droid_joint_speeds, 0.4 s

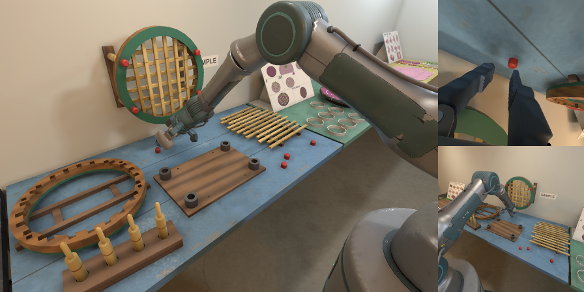R joints -12 58 78 93 17 -110, 817 249 51, 59 43 -68, -59 81 0, 32. Torso joints 160. Base. Camera 60 455 516, 71 -45 -54, -53 -85 0

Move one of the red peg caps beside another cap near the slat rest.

[-0.04, 0.13, -0.10, 0.17, 0.02, -0.18, 0.64, 0.000, 0.000, 0.000, 0.000]
